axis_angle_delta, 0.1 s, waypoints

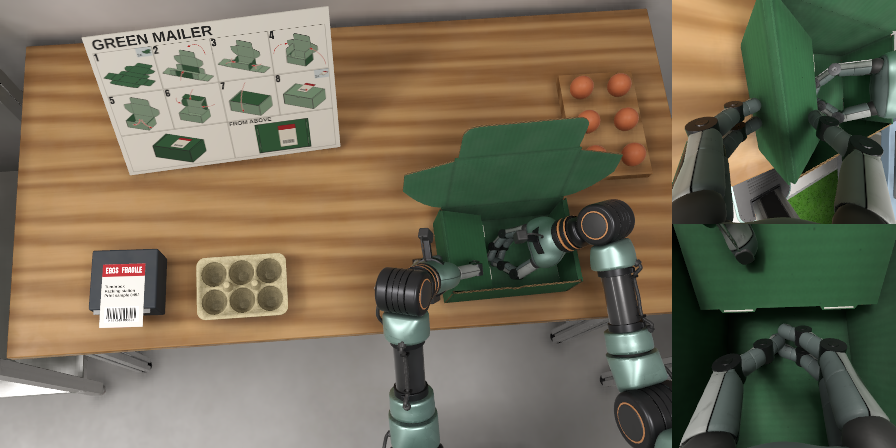R 606 7 22, 1 59 -81, 100 0 2, 0, tips 0 -7 144, 12 2 146, -12 1 142. L 588 99 71, 31 -51 -80, -19 -86 47, 52, tips 0 36 146, 12 -33 147, -12 -33 147. Base. Camera 316 343 1322, 29 -3 -96, -11 -99 0

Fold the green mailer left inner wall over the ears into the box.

right position: -0.3 0.1 -1.0; rotation: 0.01 0.77 -0.64 1.5; thumb: 0.0 0.1 0.0; index: 0.0 0.0 0.0; middle: 0.0 0.3 0.3
left position: 0.1 0.1 -1.4; rotation: 0.81 -0.49 0.32 8.9; gripper: 3.7; thumb: 0.0 -1.0 -0.2; index: 0.0 0.6 -0.1; middle: 0.0 0.7 -0.2
base: 0.0 0.0 0.0
